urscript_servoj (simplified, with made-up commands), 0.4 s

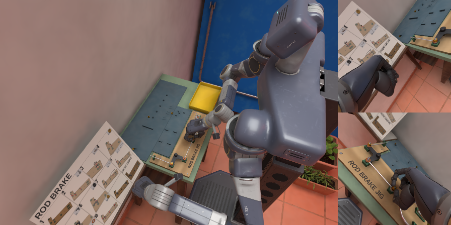R joints 45 38 -132 119 -11 -84 79, 288 -12 26, 4 0 -100, 96 29 3, 0, tips 9 37 106, 26 54 108, 7 45 69, -10 41 62, -22 41 56. L joints -66 -50 76 111 66 -60 -29, 362 338 66, -1 0 -100, -90 43 1, 0, tips 21 -44 80, 18 -47 124, 6 -44 74, -10 -40 66, -22 -39 60. Torso joints 658. Base. Camera 138 635 1005, 26 -59 -76, -92 -39 0
right: servoj([0.7833, 0.6645, -2.3014, 2.0791, -0.1926, -1.4597, 1.3823])
right: rq_move(255)
right: set_thumb([0.009, 0.037, 0.106])
right: set_index([0.026, 0.054, 0.108])
right: set_middle([0.007, 0.045, 0.069])
right: set_ring([-0.010, 0.041, 0.062])
right: set_little([-0.022, 0.041, 0.056])
left: servoj([-1.1502, -0.8783, 1.3338, 1.9306, 1.1455, -1.0529, -0.5137])
left: rq_move(255)
left: set_thumb([0.021, -0.044, 0.080])
left: set_index([0.018, -0.047, 0.124])
left: set_middle([0.006, -0.044, 0.074])
left: set_ring([-0.010, -0.040, 0.066])
left: set_little([-0.022, -0.039, 0.060])
set_torso([0.658])
set_base([0.000, 0.000, 0.0000])

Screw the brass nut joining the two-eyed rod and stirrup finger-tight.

right: servoj([0.7830, 0.6643, -2.3006, 2.0789, -0.1923, -1.4596, 1.3818])
right: set_thumb([0.015, 0.041, 0.105])
right: set_index([0.023, 0.049, 0.106])
right: set_middle([0.007, 0.044, 0.068])
right: set_little([-0.021, 0.041, 0.056])
left: set_index([0.018, -0.048, 0.125])
